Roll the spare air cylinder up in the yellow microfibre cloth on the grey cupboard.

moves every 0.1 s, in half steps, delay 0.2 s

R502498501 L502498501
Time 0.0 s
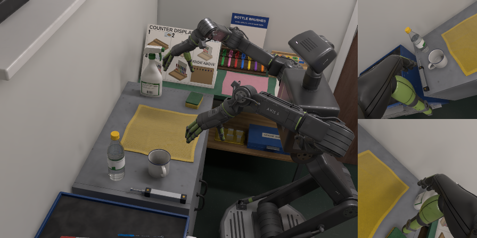C539 R517735629501600500400501502096t515488623i521606624m504606625r487607622l472604602e580722685 L541734516501600500600499498096t515512623i521394624m504394625r487393622l472396602e628690471

hold
L504498495500498500500
L506496487499494502500
L508494477499492502500
L510494470501490502500e519506493
L511496459501486502500e523508490
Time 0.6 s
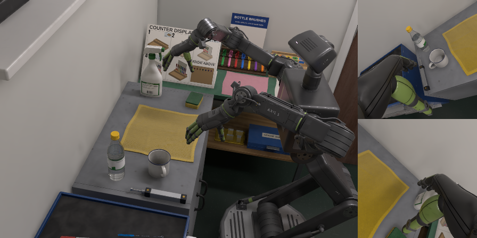C539 R517736629501600500400501502096t515488623i521606624m504606625r487607622l472604602e580722685 L541733514500600500600500501096t515512623i521394624m504394625r487393622l472396602e630691470

L513498452501484502500e526512488
L517500446501482502500e531516486
L520500441503478503500e533520484
L523502440503476503500e534524482
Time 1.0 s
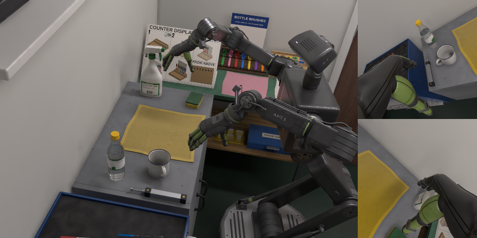C539 R517735629501600500400501502096t515488623i521606624m504606625r487607622l472604602e580722685 L543733504498600502599501512096t515512623i521394624m504394625r487393622l472396602e636694467

L526508436506476502500e534528480
L527514437506476502500e534532480
L527518439508476502500e532538480
L526524443508476500500e530542481
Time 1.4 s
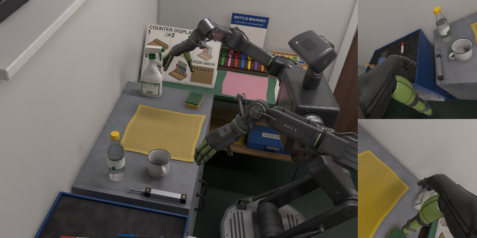C539 R517735629501600500400501502096t515488623i521606624m504606625r487607622l472604602e580722685 L548735490496600506596502529096t515512623i521394624m504394625r487393622l472396602e644701463

L526528449511476499500e526546482
L524534457511476499500e520552481
L520536464510478501500e513554481
L516540471509482498500e509554482
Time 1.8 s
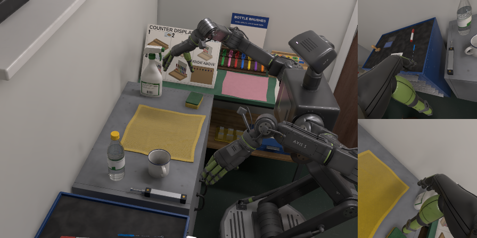C539 R517736629501600500400501502096t515488623i521606624m504606625r487607622l472604602e580722684 L553741478494599513589499546096t515512623i521394624m504394625r487393622l472396602e650711458

L511542482509484498500e502554484
L504542493509484498500e492556485
L498540499509488498500e483556487
L494538507507490498500e478548490
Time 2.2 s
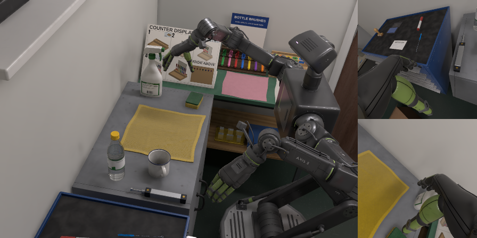C539 R517735629501600500400501502096t515488623i521606624m504606625r487607622l472604602e580722685 L556751473492598520582495558096t515512623i521394624m504394625r487393622l472396602e650723454

L489534516505492497500e469544492
R503498503 L486528521502494499500e465540493
L483522524500494500500e462534494
L482516528498496499500e461524498
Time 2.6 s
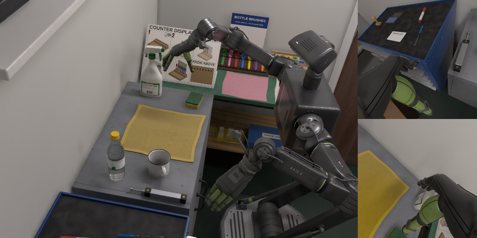C539 R517735629501600500400501502096t515488623i521606624m504606625r487607622l472604602e580722685 L554759475493597524577490563096t515512623i521394624m504394625r487393622l472396602e644733453

L481512530496498499500e459516497
L480506530494498500500
L480500528493498502500
L481496526493498502500e460506504
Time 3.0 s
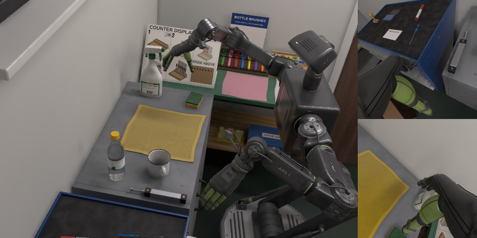C539 R517735629501600500400501502096t515488623i521606624m504606625r487607622l472604602e580722685 L549763480493597522575491565096t515512623i521394624m504394625r487393622l472396602e636738452

Re501498498 L483492524491498504500e465496505
Re502500501 L485490523489498503500e470490504
L486486521488498505500e474490505
L489484518490498506500e476490506
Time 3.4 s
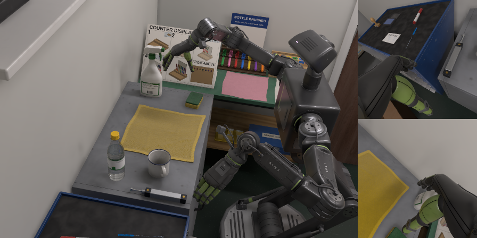C539 R517735629501600500400501502096t515488623i521606624m504606625r487607622l472604602e580722685 L545763485491598517574495567096t515512623i521394624m504394625r487393622l472396602e630738453

L492486514491498504500e478488506
L493486511491498504500e482486505
L493488511493498504500e484488504
L496488507495498503500e489492503
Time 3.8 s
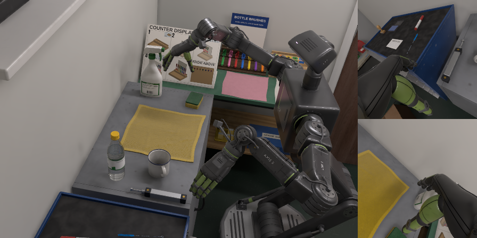C539 R517735629501600500400501502096t515488623i521606624m504606625r487607622l472604602e580722685 L542760488487599508573504568096t515512623i521394624m504394625r487393622l472396602e623735454

L498490506496500501500e491490504
L499492504496500501500
hold
hold
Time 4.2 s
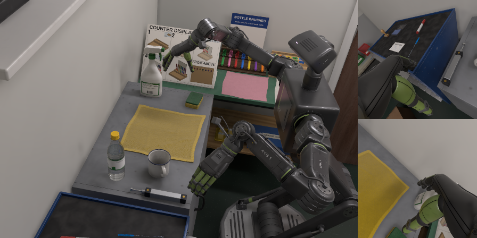C539 R517735629501600500400501502096t515488623i521606624m504606625r487607622l472604602e580722685 L540759489485599504573508568096t515512623i521394624m504394625r487393622l472396602e621733455

hold
hold
L503496503
L505494505
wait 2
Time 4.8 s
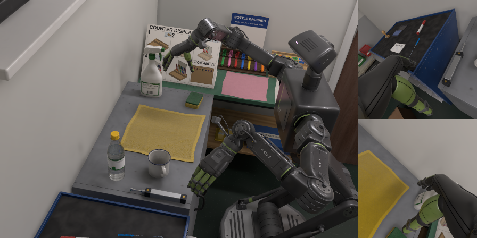C539 R517735629501600500400501502096t515488623i521606624m504606625r487607622l472604602e580722685 L540758489485599503573509568096t515512623i521394624m504394625r487393622l472396602e621733455

hold
R511502507t500510501i500490501m500489500r500489500l500492504 L495504503501496502500t500490501i500510501m500511500r500511500l500508504
R521508516498498499500t500512501i500488501m500488500r500488500l500491505 L486510507501492502500t500489501i500512501m500512500r500512500l500509505
R536516526494496498500t500513501i500487500m500488500r500489500 L472520513501484502500t500487501i500513500m500512500r500511500
R550524536493494496500t500512500i500489500m500488500r500488500l501493503 L458532518503476505500t500488500i500511500m500512500r500512500l501507503
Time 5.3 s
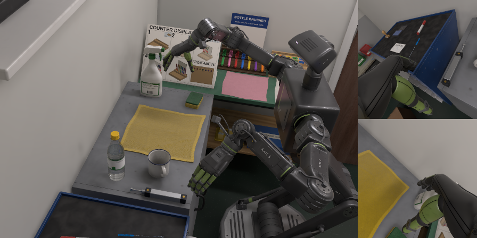C539 R519736629501600500400501502090t515494624i521599626m504600625r488600622l472600605e581723687 L539759489484599504571509570090t515506624i521401626m504400625r488400622l472400605e619733456

R564532548491492494500t500512500i500488500m500488500r500488500l501491503 L447540521503472505500t500488500i500510500m500512500r500512500l501509503
R575536553491492494500t500512500i500488500m500488500r500488500l500490502 L440544521503468505500t500489500i500506500m500503500r500507500l500508502
R582538556491492494500t500511500i500488500m500488500r500488500l500487501 L438544521504466507500t500497500i500503500m500503500r500503500l500505501
R582538556489492493500t500509500i500495500m500495500r500495500l500489500 L441544519504468507500t501488499i500507500m500505500l500503500
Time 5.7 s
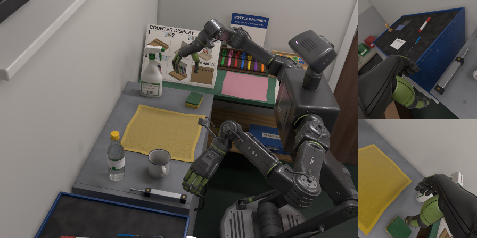C539 R530742638504600495400504497059t515510625i521583625m504584625r488584622l473589609e592730700 L529767493481598502557509582060t515491624i521416625m504416625r488415622l473411609e606732461

R574534549491492495500t500502500i500496500m500495500r500495500l500497499 L448540517503472505500t502475495i500515498m500510498r500501500
R559528541493492496500t500502500l500498500 L454536517503474505500t500503500i500499500m500501500e443504541
R540518527t500506499i500495499m500497499 L466524511503482505500
R525510515497498497500t500502500i500499500m500499500l500498500 L479514507501490504500m500496501
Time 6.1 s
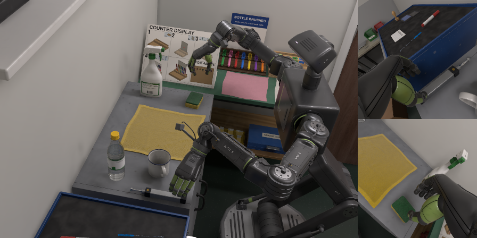C539 R547750648508599489401507491041t515518625i521574625m504575625r488575622l472578609e610736713 L516776497477597500536509593033t516472622i521427624m504422624r488417622l473416610e592733470

R513502506499498498500i500501500 L491506502499494502500
L500500500500498500500
L502498499
hold
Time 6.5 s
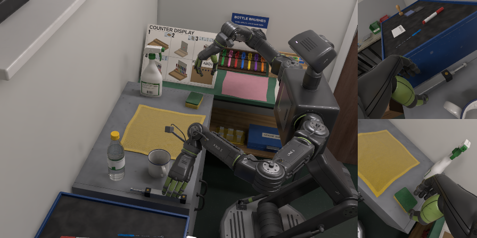C539 R551753652510599487401509489037t515521624i521573625m504573625r488574622l472576609e614737715 L512780498475597498528509595055t515488624i521418625m504418625r488417622l473416609e588734472

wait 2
L502498499
hold
R504496501 L502498499
hold
R502498501
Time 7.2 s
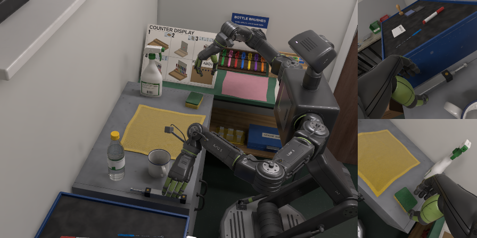C539 R551752652510599487401509489038t515521625i521573625m504573625r488574622l472576609e614737715 L512780498475597498529509595055t515488624i521418625m504418625r488417622l473416609e589734472

hold
L501502498t500495500i500502500m500501500r500504500l500503500
L501514498t501484498i500508499m500504499
L502530501t500493500i500503500m500502500
L502544501t501484497i500509499m500506499
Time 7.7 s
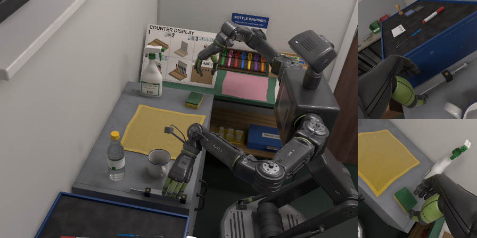C539 R551752652510599487401509489038t515521625i521573625m504573625r488574622l472576609e614737715 L512781498475597498529509595047t516482624i521421625m504420625r488420622l473418610e589735472

L500546500t499507501i500498501m500501501
L500540500i500497500
L502528501m500498500
L502516501
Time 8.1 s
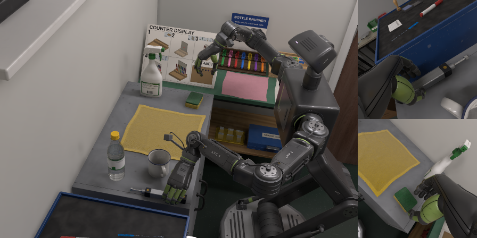C539 R551752652510599487401509489038t515521625i521573625m504573625r488574622l472576609e614737715 L511791498475597498529509595043t515481624i521423626m504422626r488421622l473419610e588739472

L502512499
Lt500504500
Lt500505500
hold
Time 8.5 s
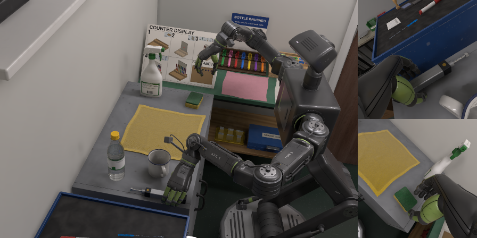C539 R552752652510599487401509489038t515521625i521573625m504573625r488574622l472576609e614737715 L511792498474597499529509595045t515482624i521422625m504421625r488421622l473419610e588739472

Lt500505500
L502508501t500491501i500512500m500511500r500512500l500511500
L502500501
L502496499t500490500i500512500m500512500r500512500l500510500e499492502
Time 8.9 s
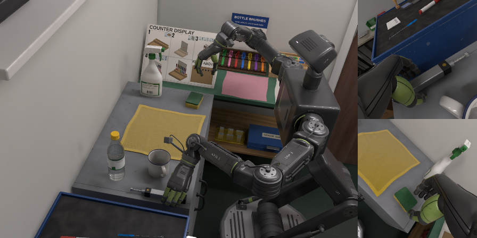C539 R552752652510599487401509489038t515521625i521573625m504573625r488574622l472576609e614737715 L511792498475597499529508595042t515482624i521425625m504424625r488424622l472422610e588739472

L501496496t500489500i500512500m500512500r500512500l500511500
L502494499t500489500i500498500m500510500r500506500l500510500
Lt500502500m500502500r500506500
L502496501t501490496i500508497m500502498r500502499l500503499
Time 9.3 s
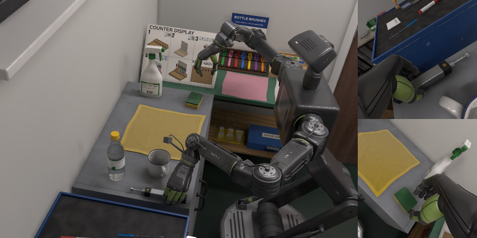C539 R551752652510599487401509489038t515521625i521573625m504573625r488574622l472576609e614737715 L511792498475597499529509595022t515473625i521436626m504438626r488438622l472436610e588738472

Lt501479492i499516496m500505496r500504499
Lt502471489i499518495m500507496r500504498l500501500
Li499516495
hold
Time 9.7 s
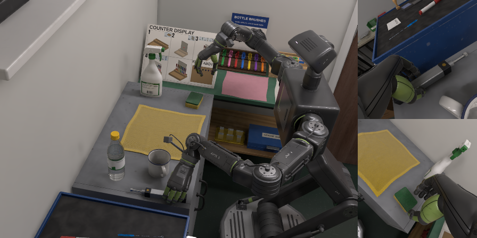C539 R551752652510599487401509489038t515521625i521573625m504573625r488574622l472576609e614737715 L511791498475597498529509595020t516472624i521436625m504438625r487440622l472440609e588738473

hold
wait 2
L502492499
L502484499
L502466501
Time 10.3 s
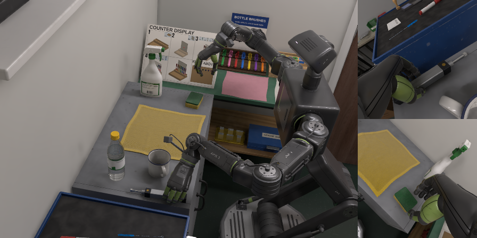C539 R551752652510599487401509489038t515521625i521573625m504573625r488574622l472576609e614737715 L511791498475597498529509595019t516471624i521436625m503438625r487441622l472441609e588738472

L502440501
L504432501
L504442501500502500500
L502462501
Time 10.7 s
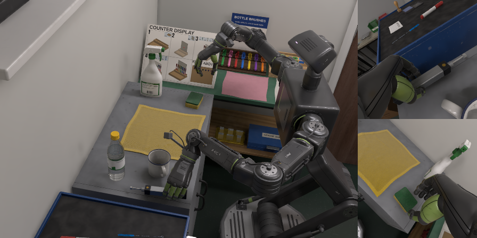C539 R551752652510599487401509489038t515521625i521573625m504573625r488574622l472576609e614737715 L511784498475597498529509595019t516471624i521436625m503438625r487441621l472441609e588736472

hold
L502494499
L502498499t501473490i500517495r501503499
hold
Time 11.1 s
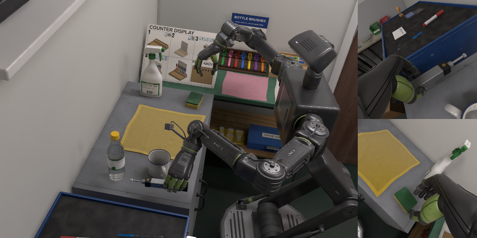C539 R551752652510599487401509489038t515521625i521573625m504573625r488574622l472576609e614737715 L511776498475597499529509595019t516471624i521436625m503438625r487441621l472441609e589733472

L502492507500502500500e499488502
L502482517500508500500e499488502
L501466534499518502500e499488502
L502450552500530500500e496484505
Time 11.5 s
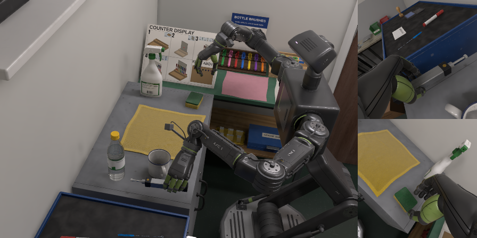C539 R551752652510599487401509489038t515521625i521573625m504573625r488574622l472576609e614737715 L511775499475597499531509595020t516471624i521436626m503438625r488440621l472441609e589732472

L503436571500540500500e496476507
L502430585500548500500e492472512
L501440596500554500500e489474516
L502458600499556502500e487482517
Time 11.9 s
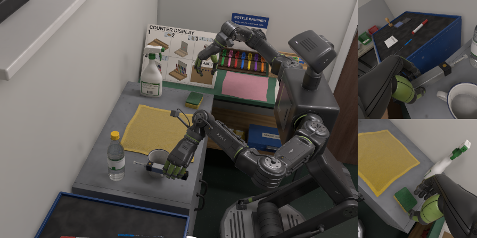C539 R551752652510599487401509489038t515521625i521573625m504573625r488574622l472576609e614737715 L511765512476597505553509584020t516471624i521436626m503438625r488440621l472441609e588727474

L501476602499558502500e485492517
R502498499 L501488604500558500500e480500519
L500496608500560500500e477500525
L500498608502560501500
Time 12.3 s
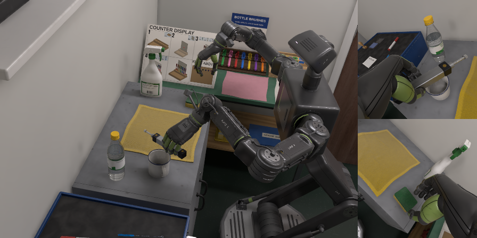C539 R551752652510599487401509489038t515521625i521573625m504573625r488574622l472576609e614737715 L511757534480597514584509554020t516471624i521436626m503438625r488440621l472441609e584725478

L501502604502560501500
L499510601500558500500
L499526595500554500500
L499548587502548501500t500473490i499518494m501507498r500502499e472524534
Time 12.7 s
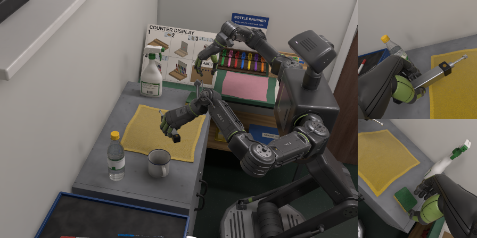C539 R551752652510599487401509489038t515521625i521573625m504573625r488574622l472576609e614737715 L511758558489597521599509512020t516471624i521436626m503438625r488440621l472441609e578726485

L498568576502542501500
L499582566502538501500
L500586552502530501500l501502499
L501582535500522500500
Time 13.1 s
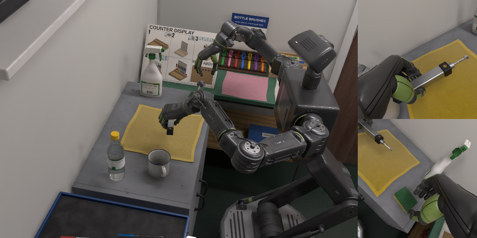C539 R551752652510599487401509489038t515521625i521573625m504573625r488574622l472576609e614737715 L511770577497597524597508476020t515472624i522436626m504438625r487440621l472440609e572734493

L501568519500512500500
L502548507
L502528499l500501500e499514502
L501514496e500502500
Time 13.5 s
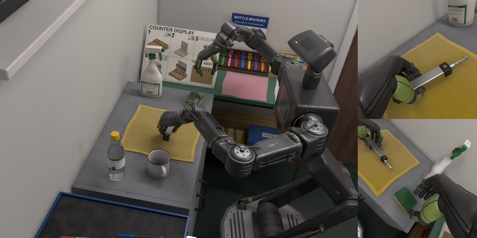C539 R551752652510599487401509489038t515521625i521573625m504573625r488574622l472576609e614737715 L511787585501597524592508462019t515472624i522437626m504438625r487440621l473441609e570742496

L501504496
hold
hold
hold
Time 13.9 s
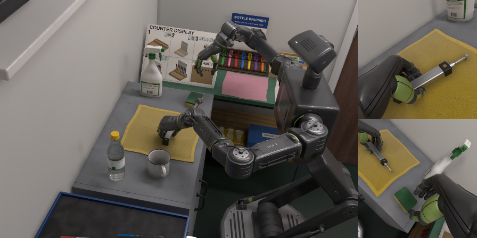C539 R551752652510599487401509489038t515521625i521573625m504573625r488574622l472576609e614737715 L511790585501597524592509463019t515472624i522437626m504438625r487440621l472441609e570743496

hold
hold
L501498496
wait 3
R501502490499502502500 Lt500486496i499509497m500503499r500501500l500501500
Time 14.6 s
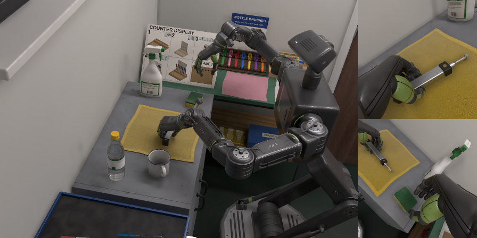C539 R551752652510599487401509489038t515521625i521573625m504573625r488574622l472576609e614737715 L511790584501597524592509463019t515472624i522437626m504438625r487440621l472441609e570743496

R499510481499504502500 Lt499500500i500501500m500501500r500501500l499500500
R498520468501506502500 Lt500502500i500498500m500498500r500498500l500498500
R495528457501510504500 Lt500503500i500496500m500496500r500495500l501497500
R495532449500512506500 Lt500508499i500489499m500489499r500487500l500487500
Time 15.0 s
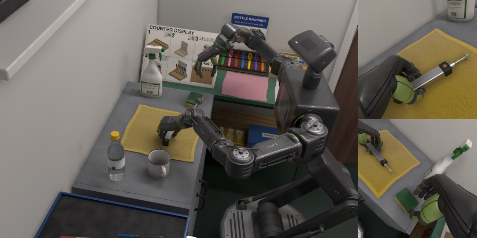C539 R551755648509599487401507492038t515521625i521573625m504573625r488574622l472576609e612737714 L511790584501597524593508463023t515474625i522436626m504437626r487439622l472440609e570743496

R495532449500510506500 L502496499t500507500
R493534448500510506500 L502490499t500503500i500495500m500494500l500490500
R493536448502512507500 L502478499l501494500
R495534449502512507500 L505462495
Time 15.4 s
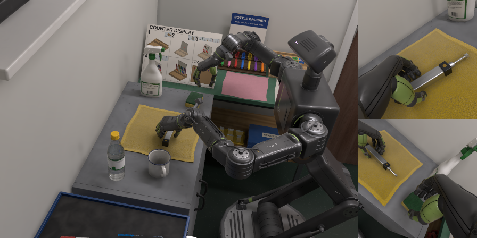C539 R549763638503599487400503500038t515521625i521573625m504573625r488574622l472576609e604740710 L511789584501597524592508463040t514481624i522425625m504427625r487427622l472427609e570742496

R495534449500512506500 L513452489500498500500i499501500
R495532451500512506500 L529460470496494501500
R495532451501510504500 L546474452493490502500
R495534449501510504500 L563490434491486502500
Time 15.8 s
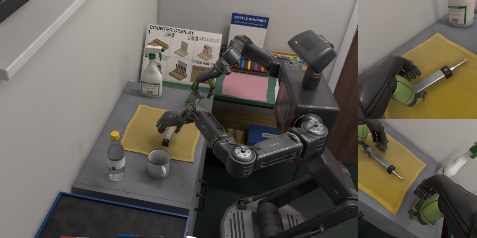C539 R547771627497599488400498509038t515521625i521573625m504573625r488574622l472576609e593743702 L514781582500597523593508465039t515480624i521426626m504426625r487426622l473424609e572738493

R493536448500512506500 L572502424491482502500e546486436
R494536453500510506500e461516454 L570514426492482500500
R496540460501508504500 L560522440492486500500
R497546474501506504500 L539534463494492500500
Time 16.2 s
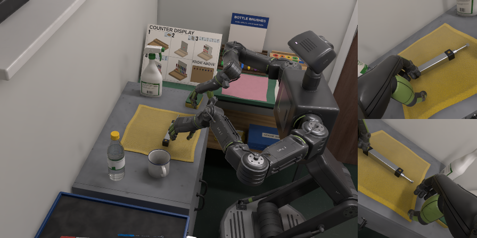C539 R545779616493599489402495517038t515521625i521573625m504573625r488574622l472576609e584747693 L528781566496598517597508476039t515480624i521427626m504426625r487426622l473424609e581736480

R499552489 L519546482496496499500
R501544498 L507538496
R502530501 L504528501
R502518501 L502518501
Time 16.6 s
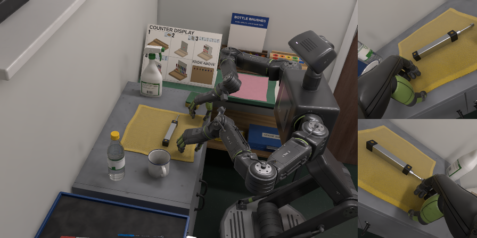C539 R544789612491599489402493519038t515521625i521573625m504573625r488574622l472576609e582752689 L533790560495599514598508480039t515480624i521427626m504426625r487426622l473424609e585739476

R502510501 L502510501
hold
hold
Rt500499500 Lt501500500
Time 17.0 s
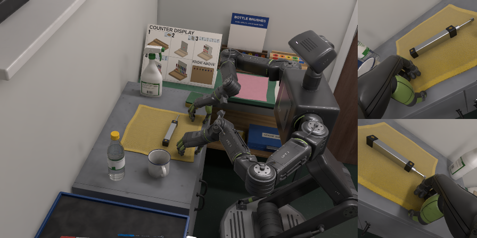C539 R544792612490599489402492520037t515521624i521573625m504573625r488574622l472576609e582753689 L533792561495599514598508480038t515480624i521427626m504426625r487426622l473424609e584741476

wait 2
L500506500
L500508500
L502510501t501499501
L502514501
hold
Rt500499500
Lm500501500
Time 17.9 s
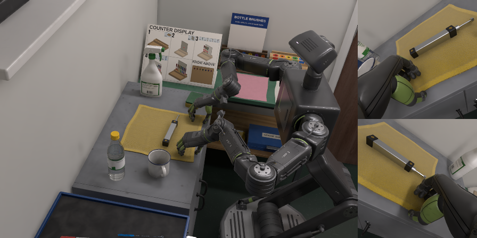C539 R544792612490599489402492520037t515521624i521573625m504573625r488574622l472576609e582753689 L533792561496599514598507480038t515479625i521427626m504426625r487426622l473424609e584741476

Rt500498500
Rt500503500i500496500m500495500r500495500l500495500 Lt501495500i500506500m500505500r500505500l500504500
L500512500m500505500
R498502501t500504500i500496500m500495500r500494500l500495500 L498508499i500506500m500505500r500505500l500504500
R496502501t500504500i500496500m500495500r500494500l500495500 L494506498t501494500i500506500m500505500r500505500l500504500
R496502501i500496500m500495500r500494500l500495500 L494506500i500506500m500505500r500505500l500505500
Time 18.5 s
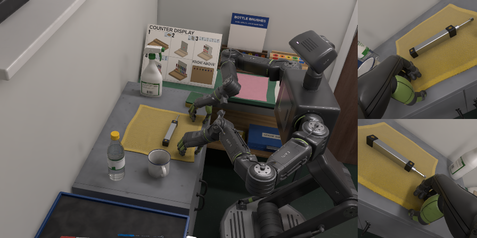C539 R544792612490599489402492520031t515523624i521569625m504569625r488569622l472571609e582753689 L533792561496599514598507480032t515479625i521433626m504431626r487431622l473428609e584741476

R496500501t500504500i500496500m500495500r500494500l500495500 L494506500t500493500i500507500m500505500r500506500l500505500
R498500501t500504500i500496500m500495500r500494500l500495500 L496506501t500493500i500507500m500506500r500506500l500505500
R498500501500502500500t500504500i500496500m500495500r500494500l500495500 L496506501t500493500i500507500m500506500r500506500l500505500
R497502503t500504500i500495500m500495500r500494499l500495500 L496506501t500492499i500507499m500506499r500506500l500505500
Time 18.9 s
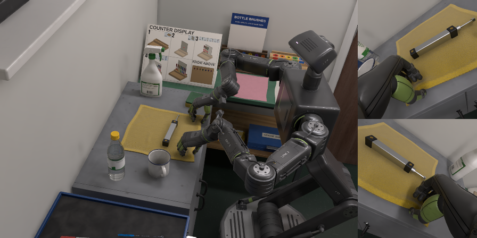C539 R543792613490599489402492519021t515527624i521564625m504563625r488562622l472564609e582753689 L532792561496599514598507480020t515474625i521441626m504437626r487438622l473434609e584741476

R498502501t500504500i500495500m500496500r500494499l500495500 L496506501t500492499i500507499m500506499r500506500l500506500
R498500501t500504500i500495500m500496500r500494500l500495500 L498504501t500493499i500506499m500505500r500506500l500506500
R498500501t500505500i500495500m500496501r500495500l501494500 L498504501t499494499i500505499m500504500r500506500l500506500
R498502501t499505500i500495500m500496501r500495500l501494500 L498504501t499494500i500505499m500504501r500506500l500506500
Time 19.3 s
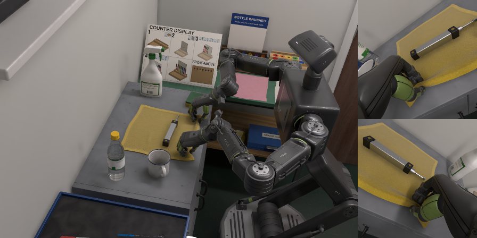C539 R542792613490599489402492520011t516532624i521558625m504557625r487555622l472558609e582753689 L530792561495599514598508480006t516467625i521448626m504444625r487445622l473441610e583741477

R498502501t499505500i500495500m500496500r500494500l500494500 L498504501t499495500i500505499m500504501r500506499l500506500
R498502501t500505500i500494500m500495500l500495500 L498504501t500498499m500505500l500506500
R498500501t500507500i500494499m500495500 L498502501m500506500
R499494504t500503499i500493498m500495500 L498498499t500488497i500504498m500501499
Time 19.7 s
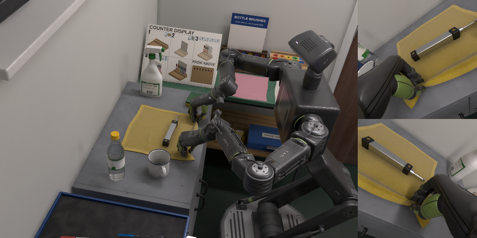C539 R540792613490599489402492520003t515534625i521553626m504552625r487548622l472550610e582753689 L529792561495599514598508480004t516468626i521450626m504449626r487452622l472449610e583741477

R503480503t500510497m500498499 L503482497t501479494i499507497m500502498
R508464502t501519494i499490496m500496497 L507466496t502473491i499511495m500503497
R517460498t502526491i498487495m501494497 L516460496t502474491i498513495
R523470498t502526491m501493497 L522470496
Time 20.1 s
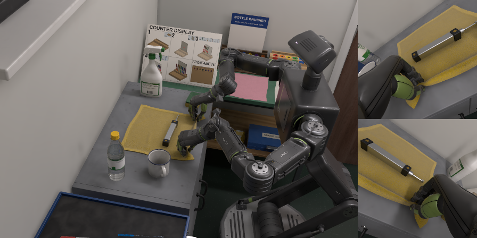C539 R540788613490599489402492520001t516534626i522551626m504550626r487547622l472549609e582751689 L529788561495599514598507480002t516466625i522449626m504449625r487453621l472451610e583739477

R517484498t502525490i498486494 L516484496
Li499514494
R501498502
Lm501506497
